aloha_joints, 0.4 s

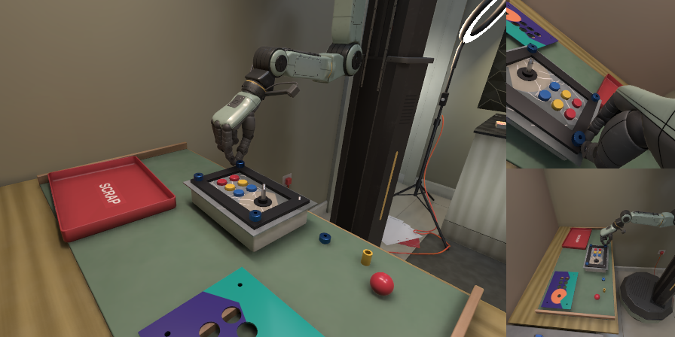R joints -27 -10 107 -2 -59 3, 463 205 892, 1 -1 -100, 91 41 1, 0, tips 19 46 146, 22 64 148, 8 54 76, -13 52 67. Torso joints 813. Base. Camera 609 860 1166, -26 -87 -41, -96 27 3
[-0.464, -0.176, 1.860, -0.038, -1.033, 0.046, 0.00, 0.019, 0.046, 0.146, 0.022, 0.064, 0.148, 0.008, 0.054, 0.076, -0.013, 0.052, 0.067, 0.813, 0.000, 0.000, 0.000]

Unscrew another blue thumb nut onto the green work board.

[-0.463, -0.176, 1.860, -0.037, -1.033, 0.045, 0.00, 0.021, 0.051, 0.146, 0.024, 0.057, 0.146, 0.008, 0.054, 0.076, -0.013, 0.052, 0.067, 0.813, 0.000, 0.000, 0.000]
